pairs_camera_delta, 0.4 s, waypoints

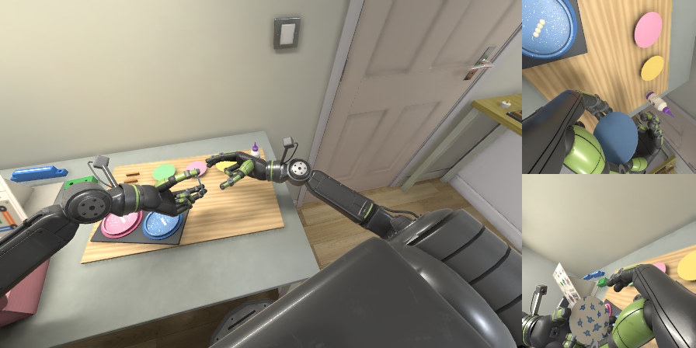R -118 -3 546, -87 39 -32, -50 -60 62, 87, tips 15 -4 125, 24 98 126, 6 98 125, -10 40 66, -22 39 60. L -165 21 527, 87 -38 33, 8 -53 -84, 73, tips 15 -4 124, 24 -93 126, 6 -90 126, -10 -40 64, -21 -39 58. Base. Camera 590, 0 -64 -77

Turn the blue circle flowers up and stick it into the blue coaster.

R: position x=-12 y=+8 z=-5 rotation rx=-0.6 ry=-0.1 rz=+1.9 grip=-1 thumb thumb_x=+0 thumb_y=+1 thumb_z=+0 index index_x=+0 index_y=-1 index_z=+0 middle middle_x=+0 middle_y=+0 middle_z=+0 ring ring_x=+0 ring_y=+0 ring_z=+0 little little_x=+0 little_y=+0 little_z=+0 | L: position x=+0 y=+0 z=+0 rotation rx=+0.0 ry=+0.0 rz=+0.1 grip=-2 thumb thumb_x=+1 thumb_y=-2 thumb_z=+1 middle middle_x=+0 middle_y=+1 middle_z=+0 ring ring_x=+0 ring_y=+0 ring_z=+0 little little_x=+0 little_y=+0 little_z=+0 | base forward=+0 left=+0 turn_left=+0.0
